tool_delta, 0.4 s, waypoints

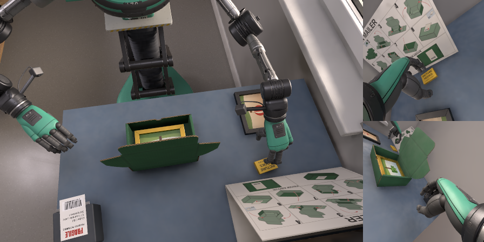R -347 654 228, 27 94 -20, 76 -33 -56, 29, tips 15 25 124, 21 69 125, 4 69 125, -12 70 121, -28 72 109. L 268 715 213, 1 100 -1, -28 1 96, 62, tips 15 -8 125, 24 -85 126, 6 -85 125, -10 -40 66, -21 -39 60. Base. Camera 1626, 0 92 40, 100 0 0

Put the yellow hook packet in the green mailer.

R500500500500500500499t500501500i500500500m500500500r500500500l500500500 L488457513498502497499t500500500i500500500m500500500r500500500l500500500 B500500500
